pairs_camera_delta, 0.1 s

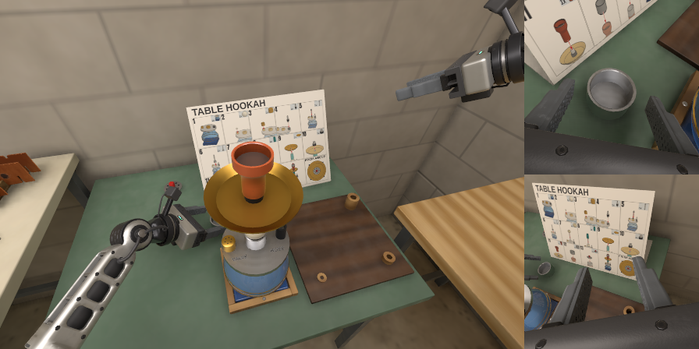R 288 -166 458, -58 2 81, 70 -49 52, 46. L -135 120 631, 59 -1 81, 71 48 -51, 79. Base. Head 0 43. Camera 561, 0 -73 -68

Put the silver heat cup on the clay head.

R: position x=+0 y=+0 z=+0 | L: position x=+10 y=+5 z=+18 rotation rx=-0.4 ry=-0.4 rz=-0.3 | base forward=+0 left=+0 turn_left=+0.0 | head pan=-0.1 tilt=+0.0
